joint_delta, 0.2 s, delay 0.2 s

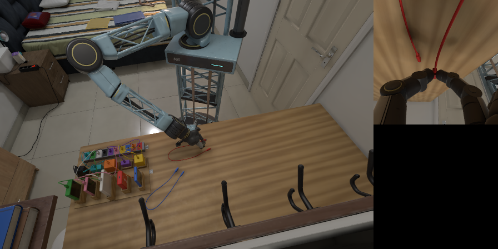R joints 41 85 39 125 107 -28 16, 357 130 75, -38 41 -83, -76 -64 4, 2, tips 0 -15 175, 30 126 156, 0 10 177, -30 125 157. Torso joints 728. Camera 904 253 1016, -54 -21 -81, -31 95 -4

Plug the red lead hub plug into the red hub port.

R439387525595228419756498t500530484i500500500m500456470r500502499
